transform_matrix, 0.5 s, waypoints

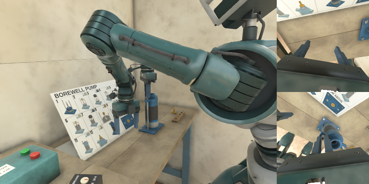R 442 -99 203, 2 -2 -100, 73 -69 2, 12. L 439 94 100, 1 -1 -100, -39 -92 0, 82. Base. Camera 37 639 410, 52 -83 -22, -85 -52 -3
right matrix: 0.688 0.725 0.015 0.442 0.726 -0.688 -0.015 -0.099 -0.001 0.022 -1.000 0.203; gripper: 0.012
left matrix: 0.923 -0.386 0.009 0.439 -0.386 -0.923 -0.005 0.094 0.010 0.001 -1.000 0.100; gripper: 0.082
base: 0.000 0.000 0.000

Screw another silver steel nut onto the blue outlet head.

right matrix: 0.689 0.725 0.015 0.443 0.725 -0.688 -0.021 -0.100 -0.005 0.026 -1.000 0.193; gripper: 0.000
left matrix: 0.922 -0.387 0.012 0.439 -0.387 -0.922 -0.001 0.094 0.012 -0.004 -1.000 0.099
